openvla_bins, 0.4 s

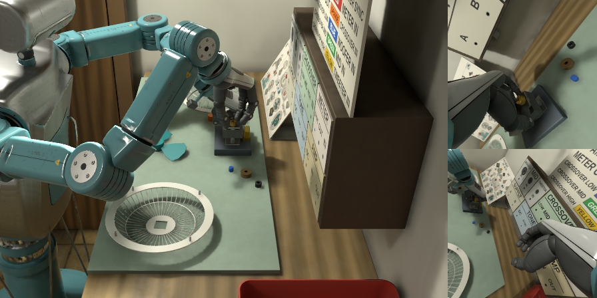R 20 -61 1074, -1 84 54, 78 -33 52, 24, tips 15 28 124, 24 66 125, 6 66 126. L 19 -68 1520, -2 68 73, -100 0 -2, 15, tips 16 -27 107, 17 -69 109, 6 -44 75. Base. Camera 1671, 1 -84 -54

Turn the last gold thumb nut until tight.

128 128 128 128 128 128 63 128 128 128 128 128 128 128 128 128 147 125 134 128 128 128 31 128 127 128 128 125 129 128 128 127 128 128 128
